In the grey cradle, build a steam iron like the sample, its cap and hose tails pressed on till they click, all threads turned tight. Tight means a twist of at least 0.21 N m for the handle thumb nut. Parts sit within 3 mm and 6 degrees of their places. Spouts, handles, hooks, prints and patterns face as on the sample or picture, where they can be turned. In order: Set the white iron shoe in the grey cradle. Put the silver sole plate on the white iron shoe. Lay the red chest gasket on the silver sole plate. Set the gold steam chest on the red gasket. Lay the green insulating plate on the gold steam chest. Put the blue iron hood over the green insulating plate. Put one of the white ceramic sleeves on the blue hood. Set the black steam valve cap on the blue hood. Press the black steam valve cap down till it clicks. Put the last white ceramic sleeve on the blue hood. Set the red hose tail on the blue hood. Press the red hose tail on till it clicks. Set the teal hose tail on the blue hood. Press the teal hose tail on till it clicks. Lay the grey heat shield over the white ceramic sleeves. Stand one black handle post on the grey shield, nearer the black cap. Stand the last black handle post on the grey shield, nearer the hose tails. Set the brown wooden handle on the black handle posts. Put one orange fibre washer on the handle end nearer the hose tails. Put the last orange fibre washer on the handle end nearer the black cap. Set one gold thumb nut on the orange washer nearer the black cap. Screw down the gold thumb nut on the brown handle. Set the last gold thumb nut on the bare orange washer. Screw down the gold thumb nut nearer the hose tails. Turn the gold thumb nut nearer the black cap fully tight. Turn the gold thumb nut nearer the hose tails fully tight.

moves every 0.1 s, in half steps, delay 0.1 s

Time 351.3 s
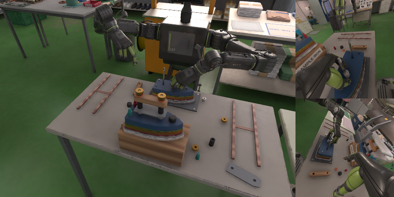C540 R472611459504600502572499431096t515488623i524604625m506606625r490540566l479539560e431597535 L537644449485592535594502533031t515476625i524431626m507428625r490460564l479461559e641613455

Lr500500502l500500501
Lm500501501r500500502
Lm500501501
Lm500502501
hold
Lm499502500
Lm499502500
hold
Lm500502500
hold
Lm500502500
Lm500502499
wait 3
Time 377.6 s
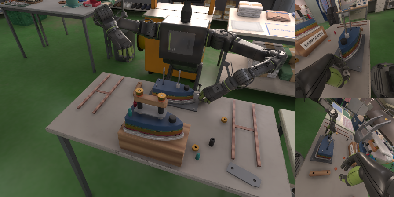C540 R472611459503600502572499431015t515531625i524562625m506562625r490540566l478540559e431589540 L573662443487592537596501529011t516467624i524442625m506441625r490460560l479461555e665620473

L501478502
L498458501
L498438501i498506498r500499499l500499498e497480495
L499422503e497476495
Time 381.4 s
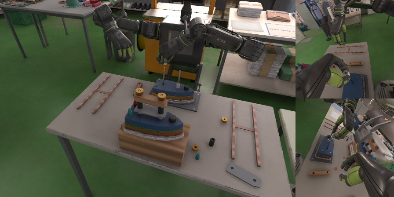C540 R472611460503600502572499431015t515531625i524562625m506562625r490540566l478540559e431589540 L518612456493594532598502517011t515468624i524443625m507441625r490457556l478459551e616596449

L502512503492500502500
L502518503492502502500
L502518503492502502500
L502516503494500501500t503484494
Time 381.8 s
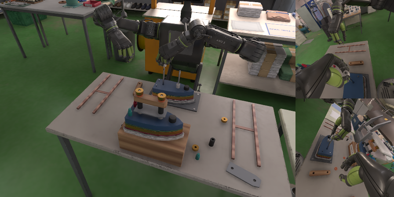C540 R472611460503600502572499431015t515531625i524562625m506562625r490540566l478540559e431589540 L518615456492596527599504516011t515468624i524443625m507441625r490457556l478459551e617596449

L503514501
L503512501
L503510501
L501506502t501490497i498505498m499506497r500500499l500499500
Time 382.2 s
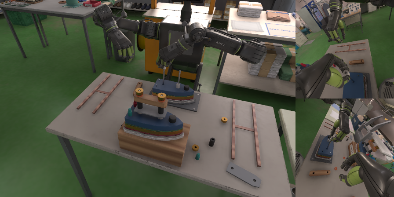C540 R472611460503600502572499431015t515531625i524562625m506562625r490540566l478540559e431589540 L518619456491596525599504517011t516467624i524442625m507441625r490457556l478459551e619598449

hold
hold
Lm500505498
L503498501
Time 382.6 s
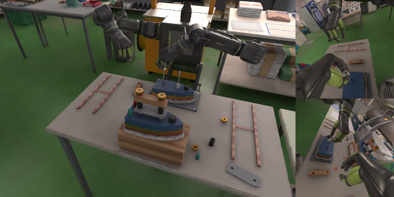C540 R472611460503600502572499431015t515531625i524562625m506562625r490540566l478540559e431589540 L518619456491596525598504517011t516468624i523442625m506441625r490457556l478458551e619599449

hold
hold
L503510501
L503524501e504506500
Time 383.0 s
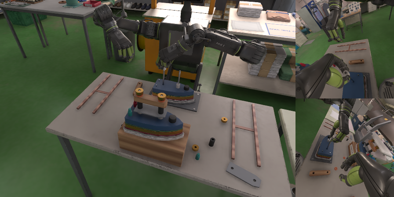C540 R472611460503600502572499431015t515531625i524562625m506562625r490540566l478540559e431589540 L518620456491596525599505517011t516468624i523442625m506441625r490457556l478458551e619599449

L503536501t500489497
L502542503
L502548503
L503546501
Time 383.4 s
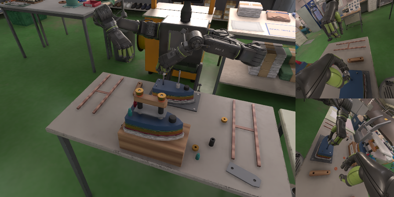C540 R472611460503600502572499431015t515531625i524562625m506562625r490540566l478540559e431589540 L518628456491596525599504517011t516468624i523442625m506441625r490457556l478458551e620602449

L503546501
L503546501
L501540502
L501532502e504512500
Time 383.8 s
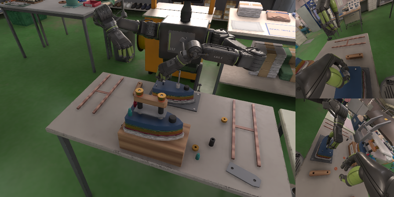C540 R472611460503600502572499431015t515531625i524562625m506562625r490540566l478540559e431589540 L518639456491596525598504517011t516468624i523442625m506441625r490457556l478458551e621607448

L501524502e500506500
L503516501
L503506501
L503502501t499488497m500506498
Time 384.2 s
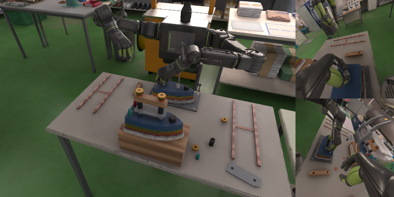C540 R472611460503600502572499431015t515531625i524562625m506562625r490540566l478540559e431589540 L518643456491596525598505517011t516468624i523442625m506441625r490457556l478458551e622609448

Lt500487496i499507498
Lt500485495m500507497
Lt500488497i499506498m500506498
Lt500496499i500502499m500502499
Lt500501500i500499500m500499500
Lt500503500i500496500m500497500
Lt500505500i500495500m500495500
Lt500508500i500490500m500490500r500502504l501502503
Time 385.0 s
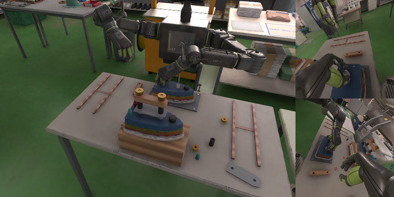C540 R472611459503600502572499431015t515531625i524562625m506562625r490540566l478540559e431589540 L518644456491596525598505517016t515470624i524440625m506439625r490457556l478458551e622610448

Lt500505500i500492500m500489500r500501504l501503505
Lt500502500i500495500m500491500r500502507l501503505
Lm500495500l500501505
Lm500500501r500500503
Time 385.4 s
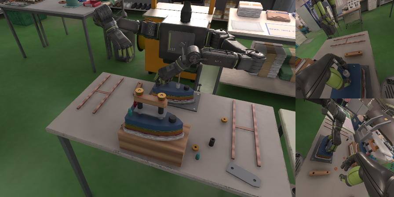C540 R472611459503600502572499431015t515531625i524562625m506562625r490540566l478540559e431589540 L518644456491596525598504517031t515476624i524431625m506428625r490459562l479461556e622610448

Lm500503500r500500502l500500503
Lm500504500r500500502
hold
R502500499t500494500i500506500m500506500 L501496502r500500502
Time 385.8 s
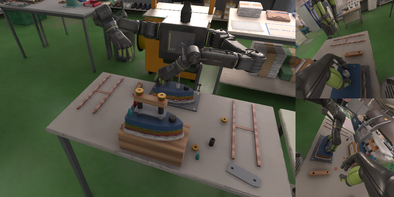C540 R472611460503600502572499431015t515531625i524562625m506562625r490540566l478540559e431589540 L518644456491596525598504517030t515475624i524431625m506430625r490459565l478461559e622610448

R500508493500502500500t500490500i500510500m500510500 L501484502
R499520482498504501500 L501466502
R501536467498508501500t500495500 L503444501
R507548452498512501500 L503424501
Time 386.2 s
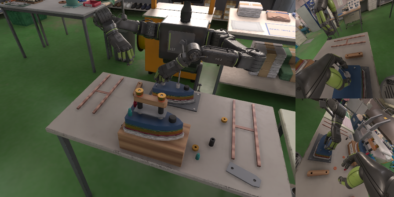C540 R471614456503600501571499429034t515522625i524571625m506571625r490540566l478540559e431590539 L518639456491596525598504517029t515475624i524431625m506431625r490459566l478461559e622608448

R509558439499516503500 L501408502
R508566430499518503500e514508457 L501398502e485446506
R507570429497518502500 L510394497500502500500
R509568428497516502500 L523400491497502499500
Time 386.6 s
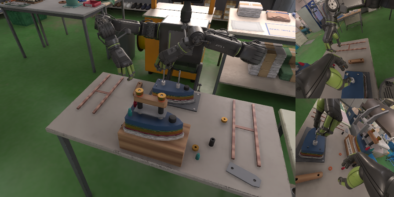C540 R472628443502600501562500421035t515522625i524572625m506572625r490540566l478540559e434592532 L518619456491596525599504517029t515475624i524431625m506431625r490459566l478461559e619599449

R509570428498516504500 L549432476495502499500
R509568428498518504500 L575466458492504498500
R508560435497516502500 L591492449492504498500e561508513
R507550445498514501500e528514456 L595502449492504498500
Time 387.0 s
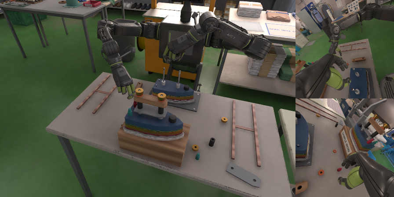C540 R474643427500600500552500414035t515522625i524572625m506572625r490540566l478540559e438597520 L530607449493597521599504514029t515475624i524431625m506431625r490459566l478461559e624594451

R505536460498510501500 L595504452491504496500
R505522476498506501500 L592506451491504496500
R501510490 L589508450491504496500
R499500498498502501500 L591506449491506496500
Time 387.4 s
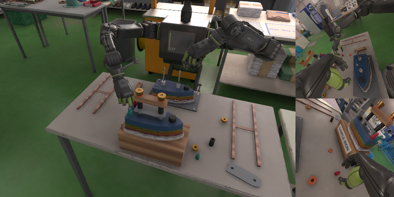C540 R475651419500600499546500411035t515522625i524572625m506572625r490540566l478540559e443599513 L550609437495599515599503511029t515475624i524431625m506431625r490459566l478461559e637597455

L591504449491506496500
L590504452492504498500
L581506457492504498500e531506517
L568504462494504497500e522500515
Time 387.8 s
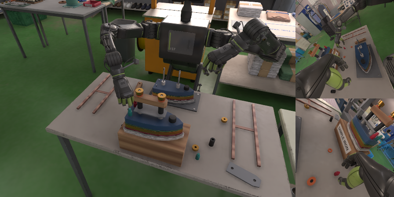C540 R475651419499600499546499411035t515522625i524572625m506572625r490540566l478540559e443599513 L570611426497600508600502508029t515475624i524431625m506431625r490459566l478461559e646601459

L549502473494502497500
L532500484
L515500494
hold
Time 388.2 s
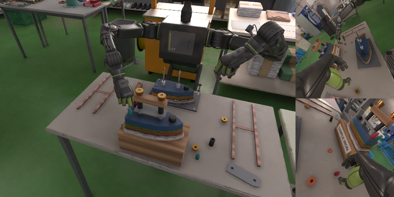C540 R475651419499600499546499411035t515522625i524572625m506572625r490540566l478540559e443600513 L580611420499600505600501506029t515475624i524431625m506431625r490459566l478461559e651602461

hold
hold
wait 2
L495496503
hold
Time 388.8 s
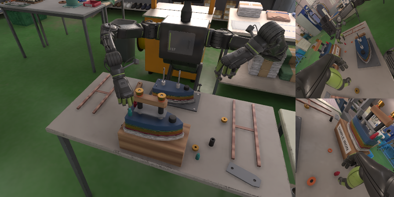C540 R475651419499600499546499411035t515522625i524572625m506572625r490540566l478540559e443600513 L580612420499600505600501506029t515475624i524431625m506431625r490459566l478461559e651602461

hold
hold
R501512502t500504499i499500500m500499499
R501526502t500509499i499497500m500497499r500500499l501500499
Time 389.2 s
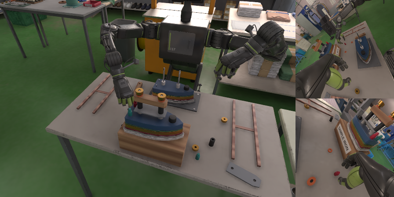C540 R475651419499600499546499411035t515522625i524572625m506572625r490540566l478540559e443600513 L580611420499600505600501506029t515475624i524431625m506431625r490459566l478461559e650602461

R501536502t500504499i500499500m500499500r499500500l501500500
R501536502t500508498i500497499m500497499r500500498l500500499
R501532502t500496501i500500501m500500501r500500501l500499501
R499524503i500500501
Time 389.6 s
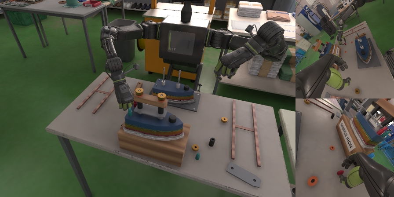C540 R475659418499600499546499411024t515530623i524569625m506569624r490540565l479540558e443603512 L580611420499600505600501506029t515475624i524431625m506431625r490459566l478461559e650602461

R499514503r500500501
R499506503
Rt500499500
hold
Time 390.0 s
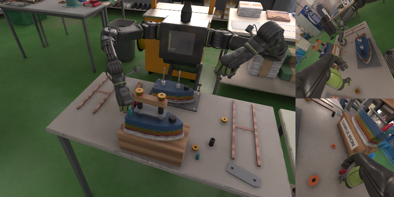C540 R475662418499600499546499411031t515524625i524570626m506570626r490540566l479539560e443605512 L580611420499600505600501506029t515475624i524431625m506431625r490459566l478461559e650602461

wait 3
Rt500506500i500493500m500494500
hold
Rt500506500i500493500m500494500
Rt500505500i500493500m500494500
Rt500504500i500493500m500494500
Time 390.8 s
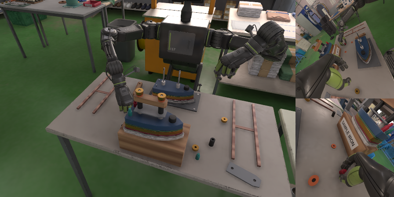C540 R475662418499600499546499411018t515530625i524562626m506564626r490540566l479539560e443605512 L580611420499600505600501506029t515475624i524431625m506431625r490459566l478461559e650602461

Rt500505500i500493500m500494500
Rt500501499i500496499m500494499
Ri500498499m500494500
Rm500495500
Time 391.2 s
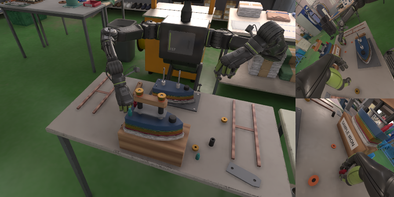C540 R475662418499600499546499411010t515531625i524557626m506556625r490540566l479539560e443605512 L580611420499600505600501506029t515475624i524431625m506431625r490459566l478461559e650602461

Ri499497499m500499500
Rt501507499i499495499m500499499r500500499l500501499
Rt501511497i499494498m500497497r500500497l501500498
Rl501500497
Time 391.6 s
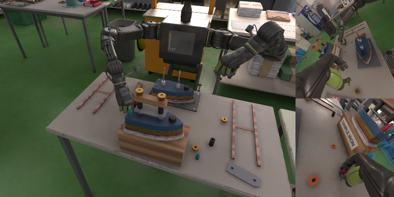C540 R475662418499600499546499411009t515531624i524556626m506554626r490540566l479539559e443605512 L580611420499600505600501506029t515475624i524431625m506431625r490459566l478461559e650602461

Rt501511497i498493498m500496498r500500497l501500497
Ri498493498r500500497
Rr500500497l501500498
Rr500500497l500500498
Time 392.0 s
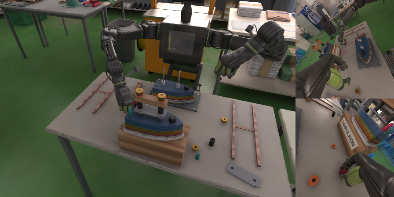C540 R475662418499600499546499411008t515532624i524556626m507554625r490540562l479539556e443605512 L580611420499600505600501506029t515475624i524431625m506431625r490459566l478461559e650602461

R499490503t501511497m499495498r500500497l500500498
R499476503l500500498e503484498
R503454505500502500500t501512497i498492497r500501498l500501498
R510436513500506500500
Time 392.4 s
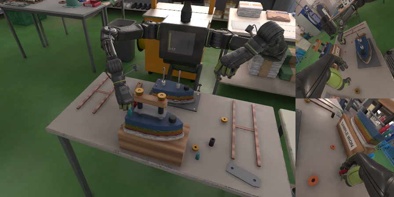C540 R475659419499600499546499411007t515532624i524556626m506554625r490540559l479539553e443604512 L580611420499600505600501506029t515475624i524431625m506431625r490459566l478461559e650602461

R521430527499516498500r500501498l500501499
R533440545499528498500r499501499l500501499
R545454557500534500500t502513496r499501499e496432537
R548466562500536500500t502514496m500495497r499501499l500501499e503432533
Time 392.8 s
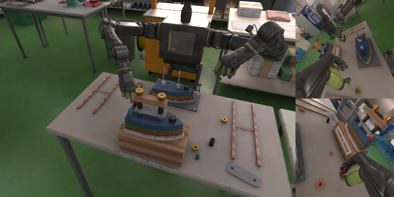C540 R481645425500600498532498405007t514532624i524556626m506554625r490541557l478541552e442594517 L580611420499600505600501506029t515475624i524431625m506431625r490459566l478461559e650602461

R550474561499538498500r500502499e507440528
R549476560499538498500i498492497e512448521
R550474561499538498500e518450515
R550474561499538498500e524452509
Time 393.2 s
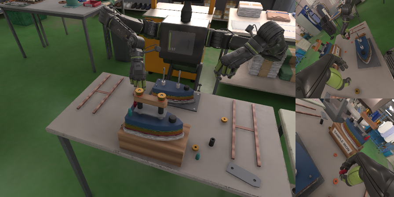C540 R492640438500600497505497400007t514533624i524556626m506554625r490543556l478541551e443580523 L580611420499600505600501506029t515475624i524431625m506431625r490459566l478461559e650602461

R550474561499538498500e530454503
R549474560499538498500e537454499
R550474559499538498500e544452495
R551474560500536500500e550450494
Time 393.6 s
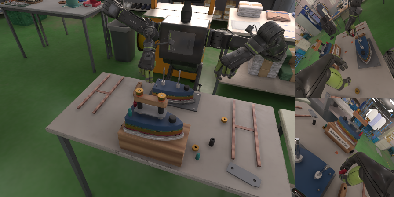C540 R503634451500600495477495403007t514533624i524556626m506554625r490543556l478541551e449570525 L580611420499600505600501506029t515475624i524431625m506431625r490459566l478461559e650602461

R548480558500534500500e552454493
R541494550499530498500
R528506537499522498500
R512518521502512499500
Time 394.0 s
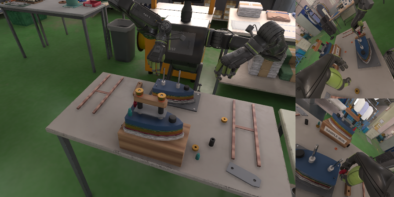C540 R513632462500600494455495411007t514533624i524556626m506554625r490543556l478541551e459561524 L580611420499600505600501506029t515475624i524431625m506431625r490459566l478461559e650602461

R502518508
R499512503
R501504502500500500500
hold
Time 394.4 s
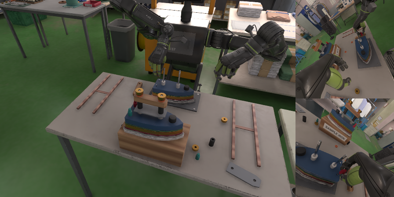C540 R514635464500600495452495412007t514533624i524556626m506554625r490543556l478541551e462560521 L580611420499600505600501506029t515475624i524431625m506431625r490459566l478461559e650602461

hold
hold
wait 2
R498510504
R498522504501500497500
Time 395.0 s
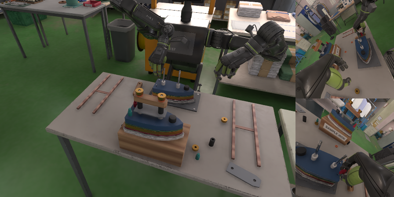C540 R514635464499600495452495412007t514533624i524556626m506554625r490543556l478541551e462560521 L580611420499600505600501506029t515475624i524431625m506431625r490459566l478461559e650602461

R499524503
R498518501
R498516504
R498512504
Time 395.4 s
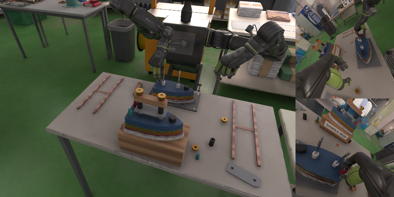C540 R514640464501600496452496412007t514533624i524556626m506554625r490543556l478541551e462562519 L580611420499600505600501506029t515475624i524431625m506431625r490459566l478461559e650602461

R498506501
R498502501500502500500
hold
hold
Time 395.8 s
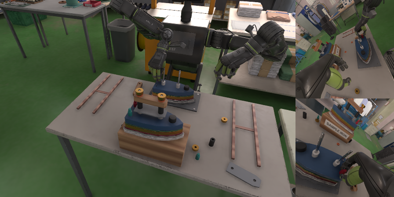C540 R514642464501600496452496413007t514533624i524556626m506554625r490543556l478541551e462563518 L580611420499600505600501506029t515475624i524431625m506431625r490459566l478461559e650602461

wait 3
Rt501507498i499496498m500498499
Rt500501500i500499500m500499500
Rt500498500i500502500m500502500
Rt500496500i500504500m500504500
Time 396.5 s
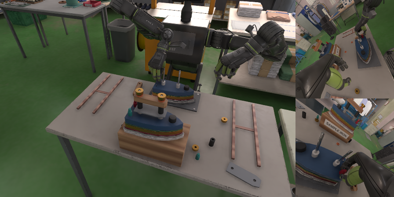C540 R514642464500600496451496413008t514532624i524557626m507555625r490543556l478541551e462563518 L580611420499600505600501506029t515475624i524431625m506431625r490459566l478461559e650602461

R498490501t500493499i500511499m500511499r500499502l500499501e504492507
R499482503t501494500i500509499m500511500r500497503l501497503
R500472504t501499500i500505499m500507500r500498506l501498505
R500468504502500499500m500502501r500499504
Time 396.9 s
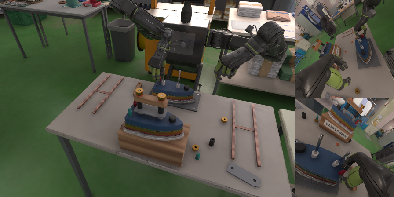C540 R513641464500600496451496413024t514526624i524566625m507564624r490541558l478540552e462562519 L580611420499600505600501506029t515475624i524431625m506431625r490459566l478461559e650602461

R502476503504500500500i500499500
R502486503r500500502l500501503
R502492503503500501500t500501500r500500502
Rr500500502
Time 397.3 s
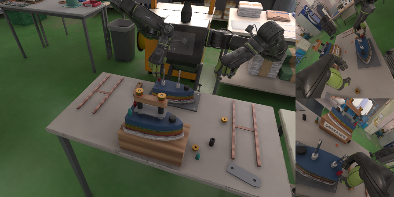C540 R514636464500600498451498413024t515527624i524566625m507566625r490540562l479539556e462561521 L580611420499600505600501506029t515475624i524431625m506431625r490459566l478461559e650602461

Rr500500502l500500501
Rr500500502
Rr500500502l500499501
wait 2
R498498501t500505500i500496500m500495500
Rl501500500
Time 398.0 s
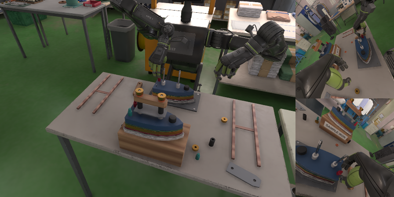C540 R514636464500600499451499413023t515528624i524566625m507566625r490540566l478539559e462560521 L580611420499600505600501506029t515475624i524431625m506431625r490459566l478461559e650602461

Ri500496500m500494500
Rt500504500i500496500m500494500
R498506504t500504500i500496500m500495500
R498512504i500496500
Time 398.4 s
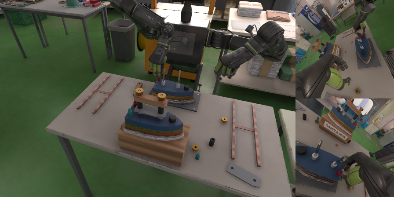C540 R514636464500600499451499413012t515533624i524561625m507559626r490540566l479539559e462561521 L580611420499600505600501506029t515475624i524431625m506431625r490459566l478461559e650602461

R499516503501500502500t500503499i500499500m500497499
R498516501t501515495i499493498m499492496r500500498l500500498
R498516501t500505499i499498500m500497499r499500500l500501500
R499520503t501513496i499493498m499495498r500500498l500500498
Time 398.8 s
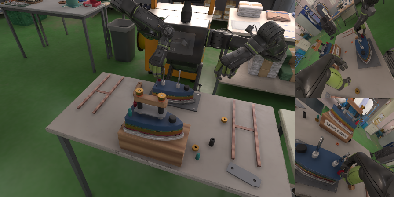C540 R514639464499600499451499413003t515538623i524557625m506554624r490540566l479539559e463562519 L580611420499600505600501506029t515475624i524431625m506431625r490459566l478461559e650602461

R499528503t503522491i498489496m499491496r500500497l500500497
R499530503t503523490i498488495m500496499
R499534503t503521491i498490496m500496498r500500497
R497538502t503518493i498492497m500498500r500500497l501501498e504510484
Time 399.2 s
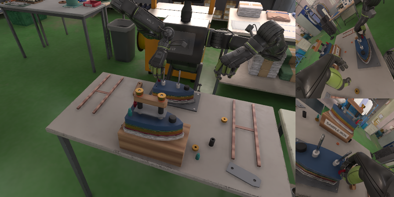C540 R514641464499600498451498413000t514539623i524556625m505547621r490540562l479539556e463563518 L580611420499600505600501506029t515475624i524431625m506431625r490459566l478461559e650602461

R497540499t503516494m500499500l501501498e507508484
Rr500501497l501501498
R497538502506500499500l500501498
Rt503511497i499495499m500502502r500501498
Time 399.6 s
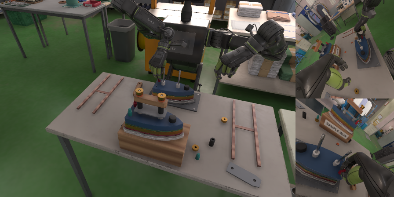C540 R514641464499600496451497413000t514539623i524556625m505547620r490540559l479540554e463562518 L580611421499600505600501506029t515475624i524431625m506431625r490459566l478461559e650602461

Rt502507498i499497499m501504503r500501499
Rt502504499i499498499r500501501l500500501
R498536501i499498500r500500501
R498522501t500502500i500499500m500501501
R498508501t500499500i500501500m500501500r500500499l500500499
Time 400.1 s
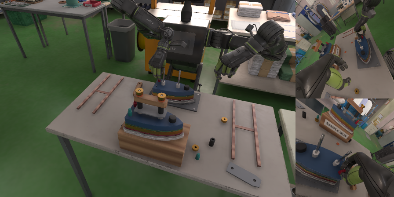C540 R514641464500600497451498413000t514538623i524557625m506547620r490542559l478541553e463562518 L580611421499600505600501506029t515475624i524431625m506431625r490459566l478461559e650602461

R498494501t500497500i500503500m500503500r500500499
R498484501t500496500i500504500m500504500
R498474501
R499474503i500501500m500503500
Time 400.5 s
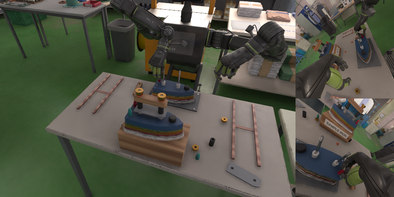C540 R514639464500600499451499413006t514534623i524560625m506550620r490541558l478541552e463562519 L580611420499600505600501506029t515475624i524431625m506431625r490459566l478461559e650602461

R500484504m500506502r500500502l500500502
R499492503t501499501i500501501m500508504l500500503
Rt501498501m500508504r500499506l500499503
hold
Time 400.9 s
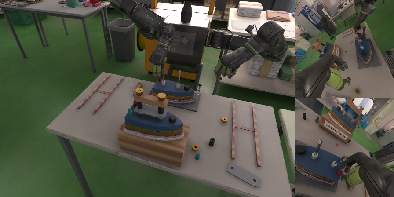C540 R514636464500600499451499413011t514533624i524562625m506558623r490541560l478541554e463561520 L580611420499600505600501506029t515475624i524431625m506431625r490459566l478461559e650602461

R499496503m501503501r500499505l501498503
R498484504l501498503
R495472503500498500500
R485464506500488500500m500501500l500500502
